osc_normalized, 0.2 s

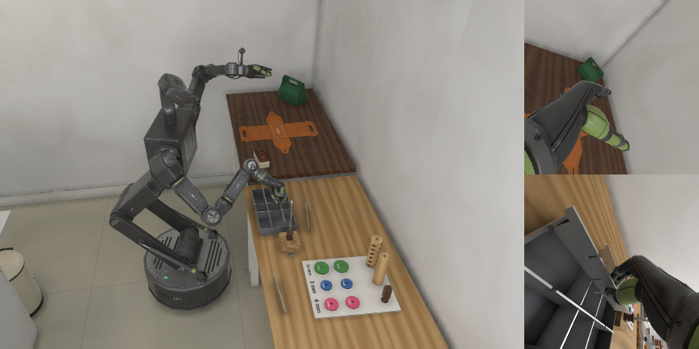R 548 -139 77, 23 -51 -83, 95 28 9, 0, tips 15 42 124, 23 54 125, 6 55 125, -10 39 58, -22 42 51. L 441 474 451, 97 3 -25, 10 -97 24, 96, tips 15 12 123, 21 -106 124, 4 -106 125, -13 -107 122, -28 -104 102. Base. Camera 618 -1647 1441, -8 78 -62, 99 10 1

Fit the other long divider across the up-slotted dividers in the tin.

[-0.002, -0.005, -0.049, 0.000, 0.000, 0.000, 1.00, 0.000, 0.000, 0.000, 0.000, 0.000, 0.000, 0.000, 0.000, 0.000, 0.000, 0.000, 0.000, 0.000, 0.000, 0.000, 0.000, 0.000, 0.000, 0.000, 0.000, 0.000, -1.00, 0.000, 0.000, 0.000, 0.000, 0.000, 0.000, 0.000, 0.000, 0.000, 0.000, 0.000, 0.000, 0.000, 0.000, 0.000, 0.000, 0.000, 0.000]
